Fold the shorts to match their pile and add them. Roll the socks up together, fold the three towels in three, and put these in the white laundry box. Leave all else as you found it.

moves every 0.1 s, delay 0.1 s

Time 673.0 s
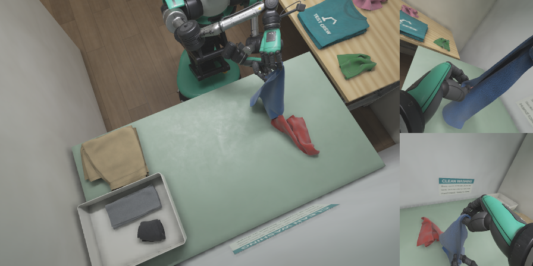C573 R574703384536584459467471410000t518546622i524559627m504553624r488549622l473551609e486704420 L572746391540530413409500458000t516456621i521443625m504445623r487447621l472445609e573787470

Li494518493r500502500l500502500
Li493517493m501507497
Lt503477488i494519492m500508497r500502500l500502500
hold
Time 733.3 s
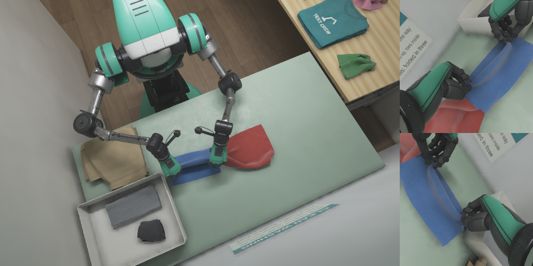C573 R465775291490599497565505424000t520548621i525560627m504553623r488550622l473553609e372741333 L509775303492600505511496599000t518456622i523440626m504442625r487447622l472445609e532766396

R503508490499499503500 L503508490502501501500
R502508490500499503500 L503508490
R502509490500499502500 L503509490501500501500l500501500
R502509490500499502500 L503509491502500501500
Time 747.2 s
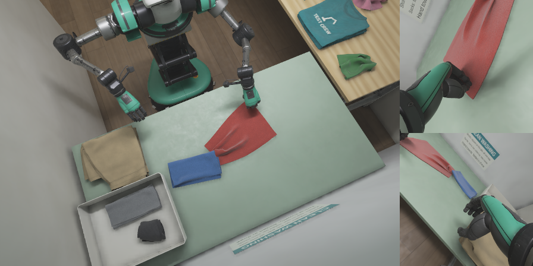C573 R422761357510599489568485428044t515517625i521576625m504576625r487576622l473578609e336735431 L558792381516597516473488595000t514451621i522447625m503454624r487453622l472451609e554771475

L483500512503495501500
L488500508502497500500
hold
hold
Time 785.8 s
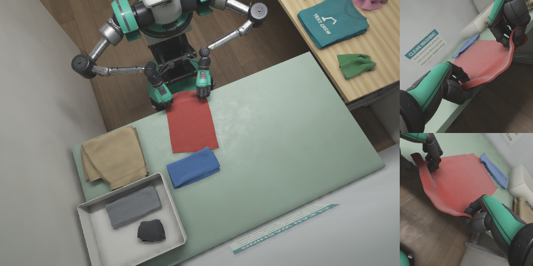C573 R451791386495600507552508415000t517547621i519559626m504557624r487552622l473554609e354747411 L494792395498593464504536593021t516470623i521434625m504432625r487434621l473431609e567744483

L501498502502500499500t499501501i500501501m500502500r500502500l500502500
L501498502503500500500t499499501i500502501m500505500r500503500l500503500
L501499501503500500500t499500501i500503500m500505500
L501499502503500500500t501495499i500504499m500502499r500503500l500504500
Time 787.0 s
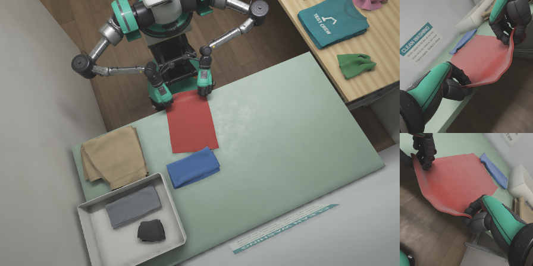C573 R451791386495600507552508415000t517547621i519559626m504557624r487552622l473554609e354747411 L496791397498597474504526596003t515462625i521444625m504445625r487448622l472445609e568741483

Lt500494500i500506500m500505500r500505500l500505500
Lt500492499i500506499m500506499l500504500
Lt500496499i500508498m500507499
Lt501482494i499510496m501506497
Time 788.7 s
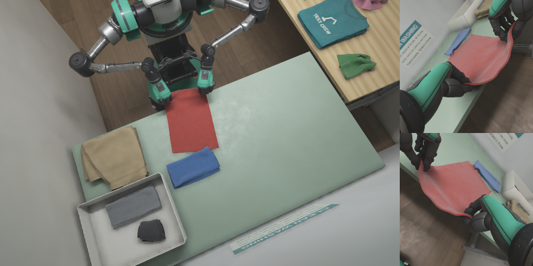C573 R451783385500600501553501415000t517547621i519559626m504557624r487552622l473554609e352744412 L497783395499599489513511599000t516459625i521447626m502451625r487453622l472451609e566732480

R500478494 L503477488
R501476490500500500500 L504476486502501500500
R503476486501500501500 L504477484501500499500
R504479483 L504480482501500499500
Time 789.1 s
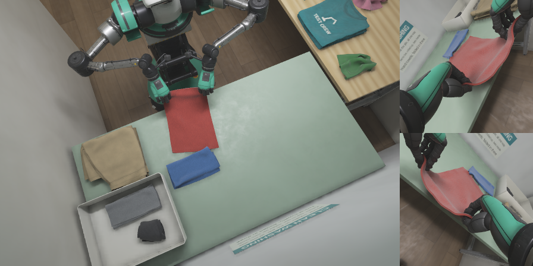C573 R451774383502600498553498415000t517547621i519559626m504557624r487552622l473554609e353742412 L498774390499600498519502598000t516458625i521447626m502451625r487453622l472451609e564728476

R504485482501500501500 L505484482501500499500e492490490
R503492482502500501500e508495493 L504492483502500500500
R502499484503500502500 L503500484503500500500
R502506484503500502500 L503507485503500499500
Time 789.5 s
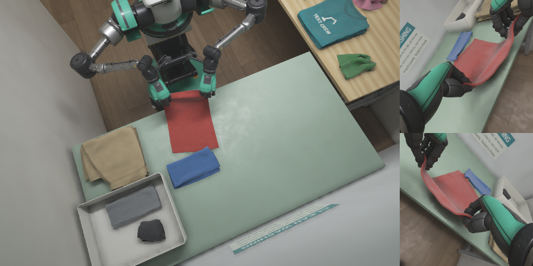C573 R453768376500600501553501415000t517547621i519559626m504557624r487552622l473554609e357740408 L500767383500600500519500598000t516458625i521447626m502451625r487453622l472451609e561724472

R503511485502500502500 L503511485503500499500t504462480
R502515485502500502500 L503514485503500499500
R502515485503500502500 L502515485504499499500
R502514485503500502500 L502515485504499499500
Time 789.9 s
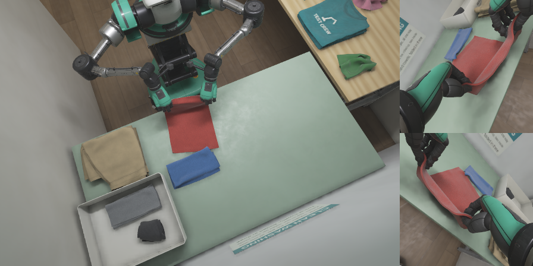C573 R454772369497600505553506415000t517547621i519559626m504557624r487552622l473554609e360741406 L501771377501600505519495598000t516458625i521446627m502451625r487453622l472451609e557726467

R503513485503500501500 L502514485503500499500
R503512486503500501500 L503513486503500499500
R502512486503500502500 L503513486503500499500
R502512486503500502500 L502513486503500499500
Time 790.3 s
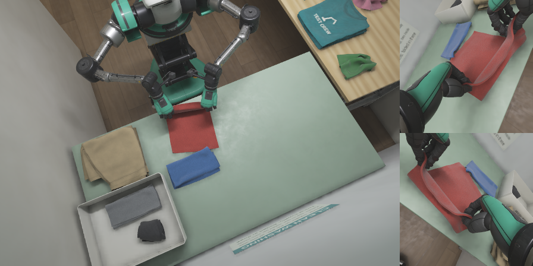C573 R455778363495599510552511416000t517547621i519559626m504557624r487552622l473554609e363743404 L502777371502599511518489598000t516458625i521446627m502451625r487453622l472451609e553729461

R502513485503500502500 L502513485503500499500
R502513485503500502500 L502513485504500499500e485503487
R502514485502500502500 L503513485504500499500e484503487
R503514485502501502500 L503513485503500499500e483505486
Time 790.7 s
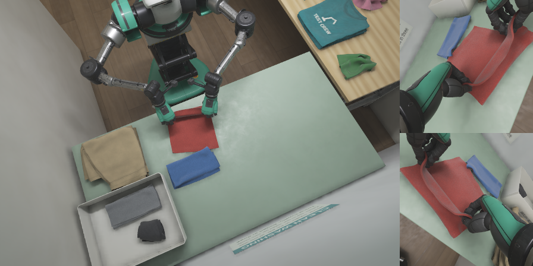C573 R456783358491599515552517416000t517547621i519559626m504557624r487552622l473554609e368745402 L503783365503599516518483597000t516458625i521446627m502451625r487453622l472451609e547731456

R503514484503500502500 L503515485503500499500
R502510487503500502500 L502512488503500499500
L501506494
R499501499
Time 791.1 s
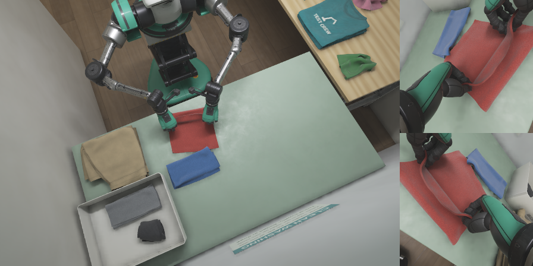C573 R457789352488598519552522417000t517547621i519559626m504557624r487552622l473554609e373746400 L504788359504598521518478596000t516458625i521446627m502451625r487453622l472451609e540734450

hold
hold
hold
R499499500502504499500 L501500499502496502500
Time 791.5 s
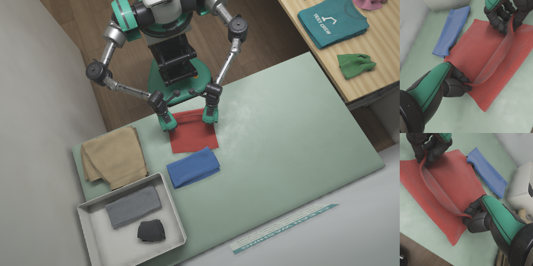C573 R457789352488597519551522417000t517547621i519559626m504557624r487552622l473554609e373746400 L504788359504598522518478596000t516458625i521446627m502451625r487453622l472451609e540734450

R499499500504508498500 L501500499504492503500
R499499499506510497500 L501500499505490504500
R499500499506510497500 L501500500505490504500
R499500500506510498500 L502500500505490504500
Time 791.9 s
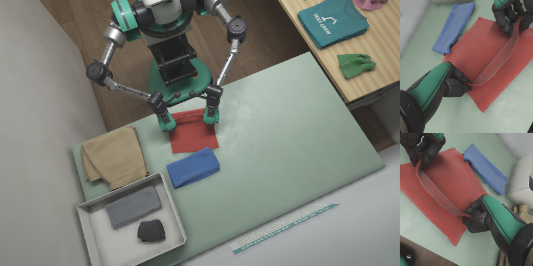C573 R457789352493597525544525414000t517547621i519559626m504557624r487552622l473554609e374747400 L504789359498597526511474596000t516458625i521446627m502451625r487453622l472451609e538734449

R498500500506511498500 L502499500504490504500
R498499500506511498500 L502499499504491504500
R498499500506510498500 L502500500505491504500
R498500500506510498500 L501500500505490504500
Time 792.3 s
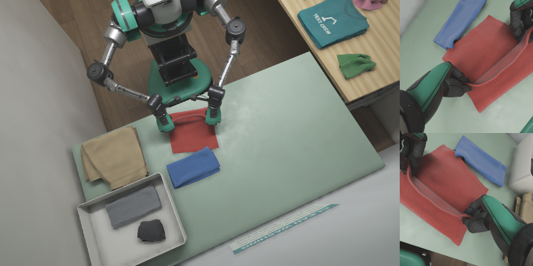C573 R457789352499595532533531411000t517547621i519559626m504557624r487552622l473554609e374747400 L505788359489595530500470595000t516458625i521446627m502451625r487453622l472451609e537735448

R498500500506510498500 L501500500505490503500
R499499500505510498500 L502500500505490503500
R499499500505509498500 L502500500504491504500
R499500500504506498500 L501500500503494503500
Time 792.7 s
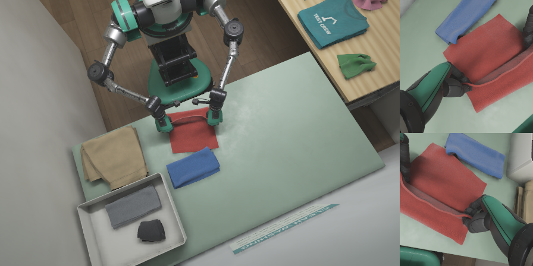C573 R456789352508591540520538410000t517547621i519559626m504557624r487552622l473554609e375748400 L505788359479591535488462592000t516458625i521446627m502451625r487453622l472451609e534735447

hold
hold
hold
R500499498498500501500t502521489i500481492r500501500l500501500e499496500 L501499499499501499500t503466483i498522490m503507495r500498500l500499500
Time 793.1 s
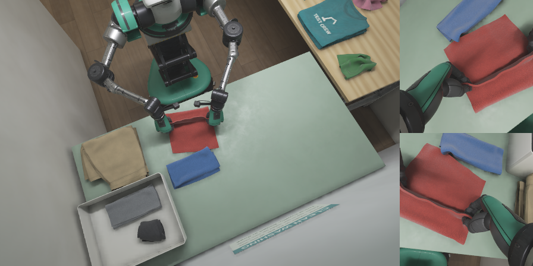C573 R456789352512589543516541410000t517547621i519559626m504557624r487552622l473554609e375748400 L505788359474589536484459590000t516458625i521446627m502451625r487453622l472451609e533736446

R500499496497499501500t500508497i501489496m500497499r500504500l499504500 L501499497497501499500t501479491i499515494m502504497r500497500l500498500
R500499496497499500500t499491502i502500499m500503501r500508499l499508500 L501499495497501498500t499500498i500501498m501495500r500491500l500491500
R501500496497499500500t498487503i502501499r500507500l500506500 L500500495497501498500t498501499i499502499m501497500r500495500l500495500
R501500496497499500500t497481503i500505499m500508501r500509500l500507500 L500500496497501499500t498507499i498497498m501491500r500492500l500494500
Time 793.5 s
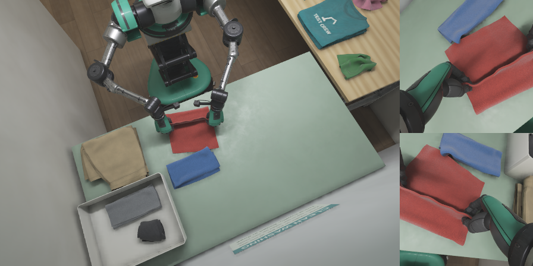C573 R456789351511591541516539409000t517546621i520559626m504557624r487554622l472557609e375747400 L505788358475591534485461591000t517458625i522445627m503450625r487451622l472449609e533736446

R501499496497499500500t498489502i500503500m500504501r500503500l500504500 L500500496497501499500t499503499i499501498m501495500r500498500l500498500
R501499496497499500500t500492501i500506501m500506501r500506500l500507500 L501500496497501499500t499509499i499495498m501490500r500493500l500493500
R501500496497499500500t501498500i500503500m500502500r500503500l500504500 L500499496497502499500t500504500i499497499r500497500l500495500
R501500496497498500500t501496500i500506500m500505500r500506500l500506500 L500499496497502499500t500507501i499490499m500488501r500492500l500492500
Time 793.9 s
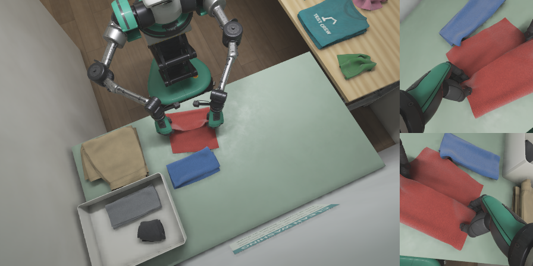C573 R457789349510592537518535408020t514529624i521564625m504564626r487563621l472566609e375747400 L505789356478593531485466593006t515464624i521442625m505442625r487443622l472441609e533736446

R501500496497498501500t500499500i500501500m500501500r500502500l500502500 L500499495497501499500r500495500
R501499496496499501500t500495500i500505500m500505500r500505500l500505500 L500500495497501499500t500508500i500490500m499493500r500490500l500491500
R501500496496499500500t500498500i500502500m500502500r500502500l500502500 L501500496497501499500t500504500i501498501m499500500r500496500l500495500
R501500496497499500500t500494500i500506500m500506500r500506500l500506500 L501500496497501498500t500508500i501495501m500497500r500492500l500492500
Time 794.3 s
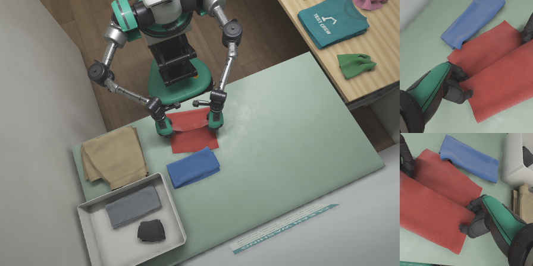C573 R457789347509594533520531407028t515526624i521568625m504568626r487569622l472571609e375747400 L506789353480594528487470594025t515471624i520432624m504430625r487434622l472433609e533736446

R501500496497499500500t500498500i500502500m500502500r500502500l500502500 L501499496497501498500t501504500i501498501m500499500r500497500l500496500e500496500
R501499496497499500500t500494500i500505500m500505500r500506500l500505500 L500499496497501499500t501508500i500493501m500494500r500492500l500493500
R501499496497499500500t500498500i500502500m500501500r500502500l500502500 L500499496497501499500t500502500i500499500m500498500r500498500l500498500
R501497494496498500500t500495500i500504500m500504500r500504500l500504500 L501497494497502499500t500505500i500496500m500495500r500495500l500495500
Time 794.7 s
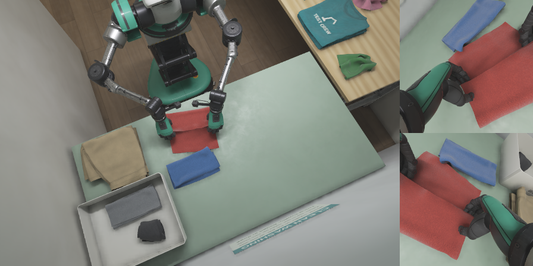C573 R458789345508595529521526406037t515521624i521573625m504573626r487574622l472576610e375747400 L506789352483595524488474596036t515479624i521427625m504428625r487427622l472425609e533735446

R501493492495496500500t500498500i500502500m500502500r500501500l500502500 L501494493496504498500t500502500i500499500m500498500r500499500l500498500
R501488493494494501500t500497500i500503500m500504500r500503500l500503500 L502488493495506497500t500504500i500496500m500496500r500496500l500496500
R501483496493492502500t500498500 L501483496493508496500m500498500
R500478503490490502500 L500477503490510496500r500498500
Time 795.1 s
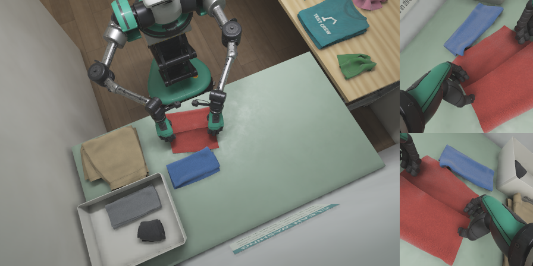C573 R458787342507597523526520406045t515517624i521577625m504577626r487577622l472579610e376746399 L507786349487597520492479597044t515483624i521424625m504423625r487423622l472421609e532734446

R498475510487488501500 L499474512488511495500
R495476521485488500500 L498475524486512495500e540486527
R494479530485489499500 L496478533485511496500e543487533
R493486538486492498500 L494486540486508498500e542492538
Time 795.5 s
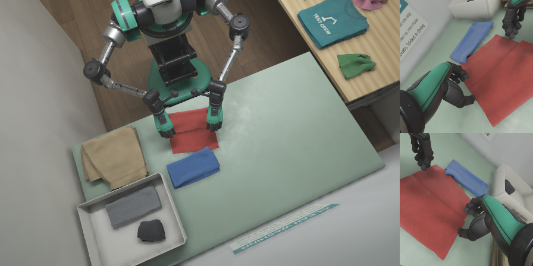C573 R457778344503600506540505409048t515516624i521578625m504579626r487579622l473581610e370744402 L507777352496600505506495600047t515484624i521422625m504422625r487421622l472419609e543730453

R493493540488495497500 L493493543488506499500e537497538
R494498535491497497500 L493498537491503500500
R496501527495499497500 L495501529494501501500
R497502515 L497501516497500501500
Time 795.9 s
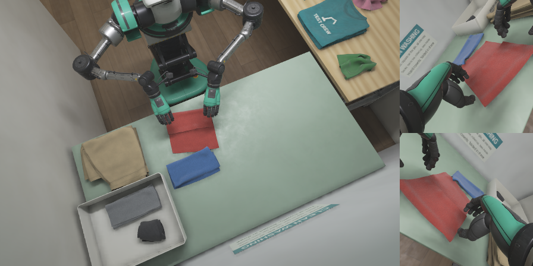C573 R454773357506599489547488413048t515516624i521578625m504579626r487579622l473581610e357743408 L505773366499599488515512598047t515484624i521422625m504422625r487421622l472419609e558728468

R499501505500500500500
hold
R500500500
hold
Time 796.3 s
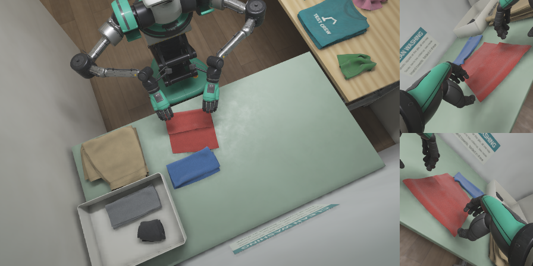C573 R454774362508599486547484413048t515516624i521578625m504579626r487579622l473581610e355744410 L503773371498599484515516597047t515484624i521422625m504422625r487421622l472419609e561728471

hold
L500500501
R501500501 L501500501
R501500503 L502500502 B501498500
R502500504 L502500504 B503497500
